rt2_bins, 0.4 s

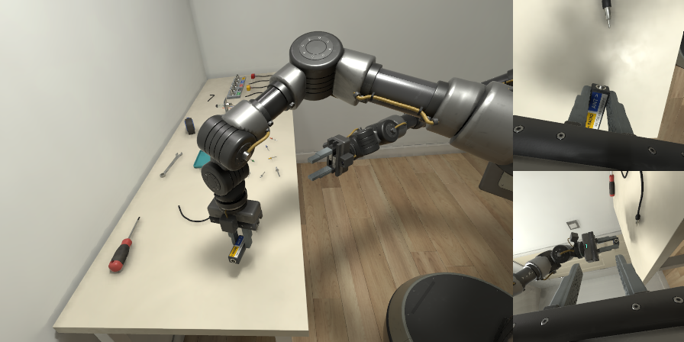R 482 305 125, 15 99 0, 0 0 -100, 50. L 466 589 75, 0 0 -100, -88 -48 0, 24. Camera 49 812 606, 66 -48 -58, -65 -75 -13

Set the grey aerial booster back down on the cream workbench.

0 128 128 128 128 128 128 139 121 152 97 128 129 69 253
